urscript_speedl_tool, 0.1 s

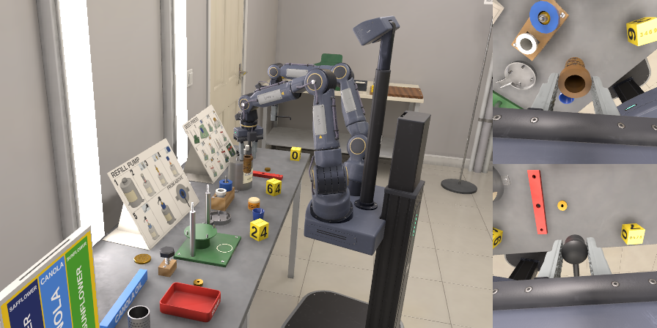R 154 619 2288, 0 100 0, 24 0 97, 31. L 27 672 1868, 0 100 0, 92 0 40, 43. Base. Camera 1667, 1 35 94, 100 -3 0

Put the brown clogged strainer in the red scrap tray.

speedl(in_tool([0.000, 0.000, 0.000, 0.00, 0.00, 0.00]), a=5) # right
rq_move(255) # right
speedl(in_tool([-0.213, -0.117, 0.015, 0.00, 0.00, 0.00]), a=5) # left
rq_move(179) # left
set_base([0.000, 0.000, 0.00])
